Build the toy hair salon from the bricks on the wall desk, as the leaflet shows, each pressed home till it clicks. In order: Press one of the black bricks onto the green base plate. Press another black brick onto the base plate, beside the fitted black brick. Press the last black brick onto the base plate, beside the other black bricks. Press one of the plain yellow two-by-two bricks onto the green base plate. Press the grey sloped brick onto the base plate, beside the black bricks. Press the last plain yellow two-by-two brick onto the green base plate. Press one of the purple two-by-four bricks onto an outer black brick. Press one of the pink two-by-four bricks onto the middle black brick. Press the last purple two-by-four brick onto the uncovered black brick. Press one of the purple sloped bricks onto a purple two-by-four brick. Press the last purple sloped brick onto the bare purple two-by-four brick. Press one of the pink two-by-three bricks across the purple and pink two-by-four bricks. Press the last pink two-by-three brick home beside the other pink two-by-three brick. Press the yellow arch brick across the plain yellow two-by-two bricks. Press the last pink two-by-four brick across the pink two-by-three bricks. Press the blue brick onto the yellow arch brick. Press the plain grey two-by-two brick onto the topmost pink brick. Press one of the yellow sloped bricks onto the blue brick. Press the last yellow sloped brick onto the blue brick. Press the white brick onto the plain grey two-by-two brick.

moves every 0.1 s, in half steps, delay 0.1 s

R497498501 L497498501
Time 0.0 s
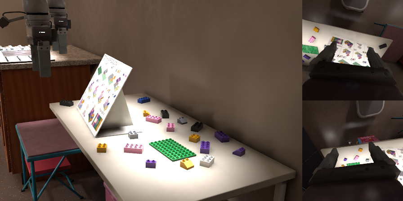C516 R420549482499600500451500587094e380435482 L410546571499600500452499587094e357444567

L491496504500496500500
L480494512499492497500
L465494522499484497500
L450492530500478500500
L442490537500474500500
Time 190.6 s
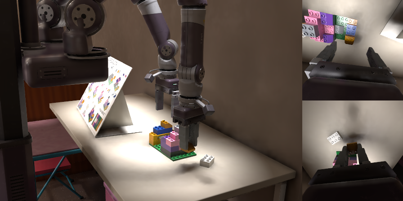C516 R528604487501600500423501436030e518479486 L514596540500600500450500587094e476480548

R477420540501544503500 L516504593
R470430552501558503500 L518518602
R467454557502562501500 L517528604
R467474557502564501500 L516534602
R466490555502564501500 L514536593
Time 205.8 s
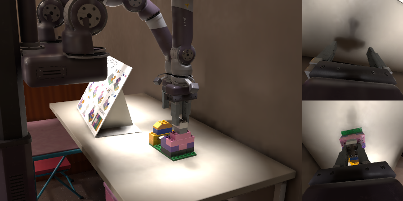C516 R523595510500600500414500450030e512469505 L522609585500600500450500587094e482495578

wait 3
R498510499
R498500499500498500510
hold
R496498500500500500500
hold
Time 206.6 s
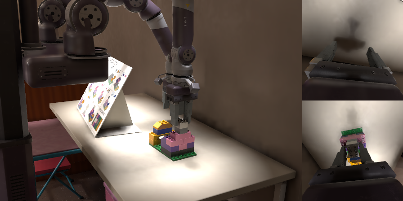C516 R524596510500600500414500449040e512469505 L523609585500600500450500587094e482495578

R496492500
R498476499
R501456498500500500540
R512446486500500500540
R525446470500500500524
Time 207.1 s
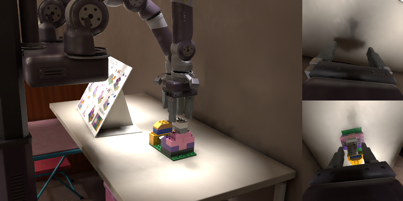C516 R524590510500600500414500449070e509465504 L522609585500600500450500587094e482495578

R543448450
R555450434
R563452429
R559456432
R547462446
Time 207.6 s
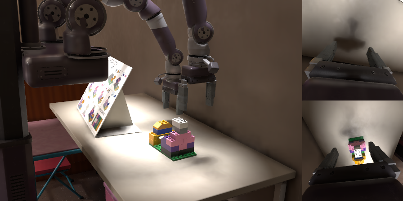C516 R534578498500600501414500449094e507455490 L522609585500600500450500587094e482495578

R534470462
R518482480
hold
R497498501498500499500
hold
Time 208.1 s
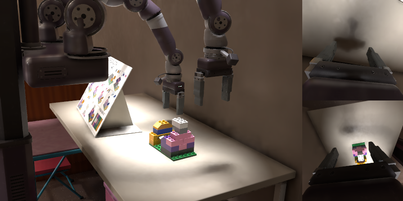C516 R544570487500600501414500449094e507454484 L522609585500600500450500587094e482495578

hold
hold
hold
hold
hold
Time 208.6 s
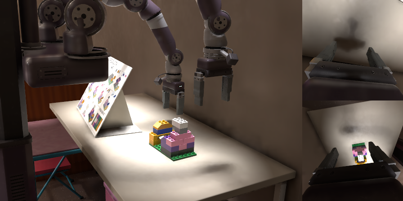C516 R544570487500600500414500449094e507454485 L522609585500600500450500587094e482495578

hold
hold
hold
hold
hold
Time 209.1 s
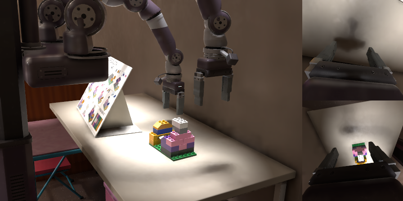C516 R544570487500600500414500449094e507454485 L522609585500600500450500587094e482495578

done
